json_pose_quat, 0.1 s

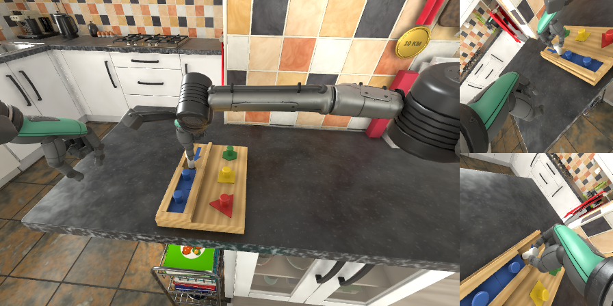R 538 60 93, 5 -1 -100, 96 26 4, 7, tips 16 31 124, 16 63 125, 6 45 63, -10 43 56, -22 42 50. L 448 254 136, 1 0 -100, -88 48 -1, 16, tips 15 -25 125, 15 -68 125, 7 -43 74, -10 -40 66, -21 -39 59. Base. Camera 141 -8 413, 77 -7 -64, -9 -100 1
{"right": {"position": [0.538, 0.060, 0.093], "rotation": [0.022, 0.608, 0.794, 0.010], "gripper": 0.007, "thumb": [0.016, 0.031, 0.124], "index": [0.016, 0.063, 0.125], "middle": [0.006, 0.045, 0.063], "ring": [-0.010, 0.043, 0.056], "little": [-0.022, 0.042, 0.050]}, "left": {"position": [0.448, 0.254, 0.136], "rotation": [0.005, -0.511, 0.860, -0.002], "gripper": 0.016, "thumb": [0.015, -0.025, 0.125], "index": [0.015, -0.068, 0.125], "middle": [0.007, -0.043, 0.074], "ring": [-0.010, -0.040, 0.066], "little": [-0.021, -0.039, 0.059]}, "base": [0.000, 0.000, 0.000]}

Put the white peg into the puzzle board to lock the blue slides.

{"right": {"position": [0.538, 0.060, 0.089], "gripper": 0.000, "thumb": [0.018, 0.047, 0.119], "index": [0.017, 0.048, 0.120], "ring": [-0.010, 0.043, 0.055]}, "left": {"gripper": 0.015, "index": [0.016, -0.067, 0.125], "middle": [0.007, -0.044, 0.073]}}
